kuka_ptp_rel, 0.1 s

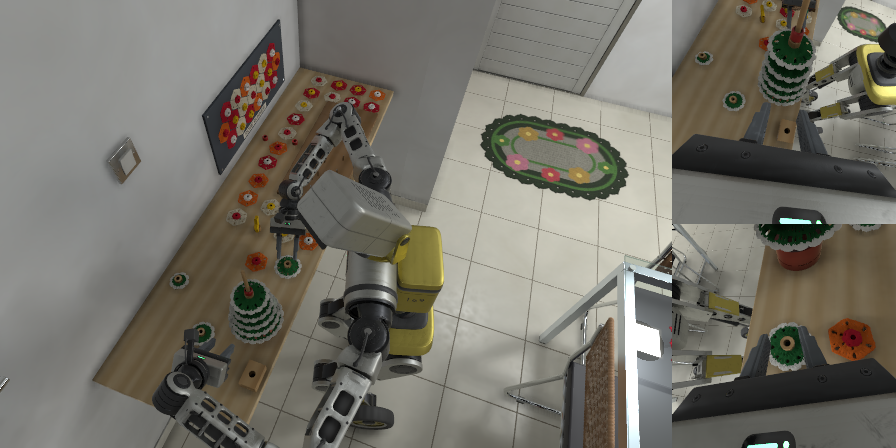R joints 89 74 -116 131 -71 35 -54, 299 -132 66, 0 71 -71, 100 0 0, 40. L joints 82 69 -66 98 133 -91 113, 393 240 255, -15 -69 -71, -98 22 0, 37. Torso joints 353. Base. Camera 127 577 1288, 2 -57 -82, -100 -7 3

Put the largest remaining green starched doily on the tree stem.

R: PTP_REL {A1 -1.29, A2 -0.88, A3 -0.43, A4 -0.73, A5 -0.78, A6 -1.32, A7 -0.31}
R: GRIP(36.0)
